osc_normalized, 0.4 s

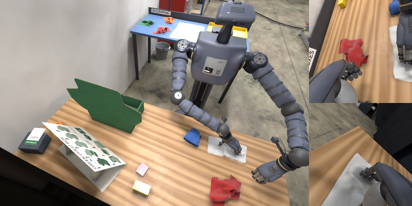R 444 219 19, 0 -1 -100, -1 100 -1, 85, tips 15 -4 124, 21 96 127, 4 97 126, -13 97 122, -27 98 106. L 594 352 124, -20 28 -94, -54 77 34, 64, tips 15 -7 124, 21 -86 125, 4 -86 125, -13 -86 122, -27 -89 109. Base. Camera 1003 -134 962, -62 -18 -76, -30 95 2

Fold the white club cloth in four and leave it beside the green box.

[-0.004, -0.001, -0.044, 0.000, 0.000, 0.000, -0.77, 0.000, 0.000, 0.000, 0.001, -0.008, -0.003, 0.000, 0.000, 0.000, 0.000, 0.000, 0.000, 0.000, 0.000, 0.000, 0.000, 0.000, 0.000, 0.000, 0.000, 0.000, -0.33, 0.000, 0.000, 0.000, 0.000, 0.000, 0.000, 0.000, 0.000, 0.000, 0.000, 0.000, 0.000, 0.000, 0.000, 0.000, 0.000, 0.000, 0.000]
